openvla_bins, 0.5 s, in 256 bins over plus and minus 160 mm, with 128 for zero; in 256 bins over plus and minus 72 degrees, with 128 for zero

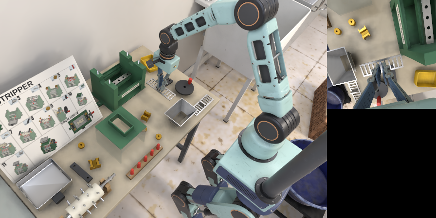R -9 -109 1204, -13 60 79, -76 -58 31, 7. Base. Camera 1749, 13 -59 -80

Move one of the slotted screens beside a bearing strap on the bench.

124 148 155 128 128 128 1 128 128 128
